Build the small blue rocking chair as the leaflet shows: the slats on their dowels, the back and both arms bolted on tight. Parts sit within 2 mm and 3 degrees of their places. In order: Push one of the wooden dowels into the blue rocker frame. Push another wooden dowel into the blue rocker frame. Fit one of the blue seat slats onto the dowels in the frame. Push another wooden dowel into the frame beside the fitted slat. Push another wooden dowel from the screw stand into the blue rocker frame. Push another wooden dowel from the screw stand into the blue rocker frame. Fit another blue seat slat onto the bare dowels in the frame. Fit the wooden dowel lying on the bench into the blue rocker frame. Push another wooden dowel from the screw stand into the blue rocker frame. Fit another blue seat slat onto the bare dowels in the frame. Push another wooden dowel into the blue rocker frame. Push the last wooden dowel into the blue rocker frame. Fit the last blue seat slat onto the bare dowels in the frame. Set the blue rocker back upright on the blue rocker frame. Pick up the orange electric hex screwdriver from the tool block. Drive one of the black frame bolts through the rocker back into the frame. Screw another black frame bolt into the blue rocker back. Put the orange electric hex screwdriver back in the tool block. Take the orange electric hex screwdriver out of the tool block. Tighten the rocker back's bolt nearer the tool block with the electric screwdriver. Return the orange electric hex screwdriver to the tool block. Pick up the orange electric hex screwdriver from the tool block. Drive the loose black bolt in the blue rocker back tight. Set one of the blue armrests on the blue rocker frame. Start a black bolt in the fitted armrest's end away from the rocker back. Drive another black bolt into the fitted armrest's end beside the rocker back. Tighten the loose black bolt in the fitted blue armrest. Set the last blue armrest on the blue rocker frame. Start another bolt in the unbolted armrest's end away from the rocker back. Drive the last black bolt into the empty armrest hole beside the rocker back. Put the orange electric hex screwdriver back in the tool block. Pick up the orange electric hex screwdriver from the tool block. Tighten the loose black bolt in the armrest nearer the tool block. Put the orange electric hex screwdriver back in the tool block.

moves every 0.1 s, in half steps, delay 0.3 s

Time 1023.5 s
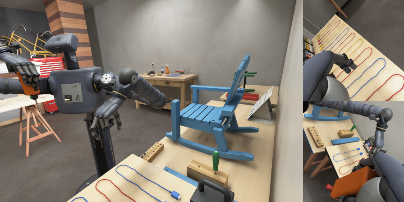C518 R362520414500600500600500493038t520520624i520571625m503573626r487562621l472567609e273516421 L456570380499600499578501563073t515497625i524409626m507409626r490460565l479461560e506562454

L592558547501494499500e486550571
L591558548501494499500e479552564
L589558549501494499500
L589558549501494499500
L591558548
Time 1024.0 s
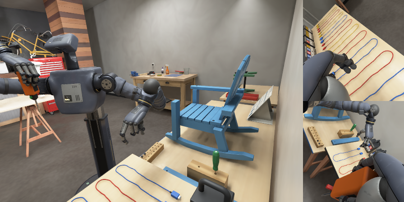C518 R362520413500600500600500493038t520520624i520571625m503573626r487562621l472567609e273516421 L479584392499600499574501567073t515497625i524409626m507409626r490460565l479461560e503576473

L591558548503496500500
L591558548503494500500
L585562545501494499500
L581570544501494499500
L567584535501494499500
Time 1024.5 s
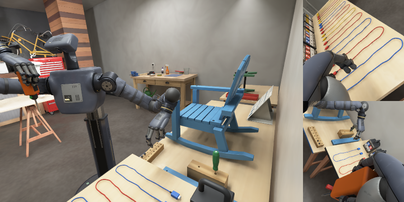C518 R362520413500600500600500493038t520520624i520571625m503573626r487562621l472567609e273516421 L503599404499600499571501570073t515497625i524409626m507409626r490460565l479461560e498584485

L548596525501494499500
L525606514501494499500
L510608507500494500500
L501594501499496499500
L499572499500496497500
